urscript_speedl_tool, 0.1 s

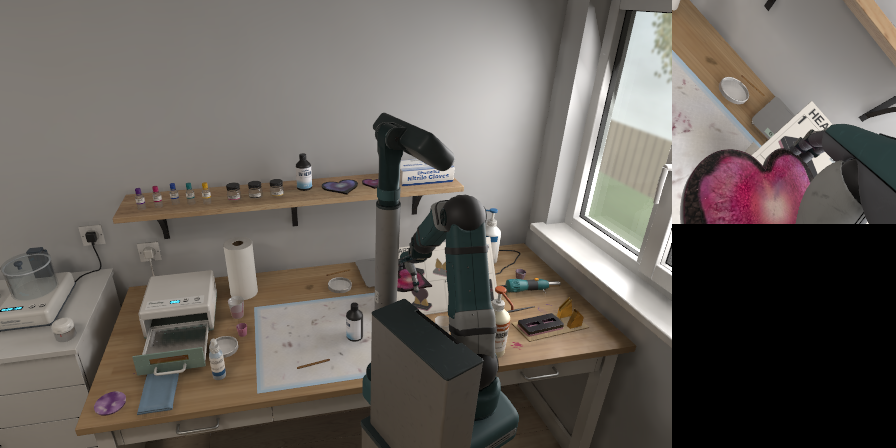R 228 905 1376, 7 100 1, -20 0 98, 96, tips 15 -23 117, 22 116 118, 5 119 118. Base. Camera 1121, -1 45 89, 100 2 0

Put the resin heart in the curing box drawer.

speedl(in_tool([0.000, 0.000, 0.000, 0.00, 0.00, 0.00]), a=5)
rq_move(0)
set_thumb([0.000, 0.000, 0.000])
set_index([0.000, 0.000, 0.000])
set_middle([0.000, 0.000, 0.000])
set_base([-0.098, 0.002, -0.49])
